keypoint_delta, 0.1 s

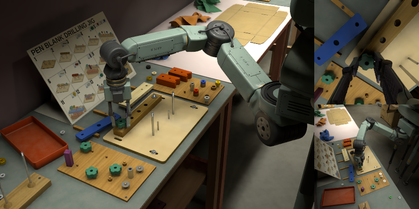R -146 755 1033, 0 100 0, 99 0 12, 34. Base. Camera 1668, -2 56 83, 100 3 0

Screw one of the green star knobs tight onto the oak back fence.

R500500499485500499515500501
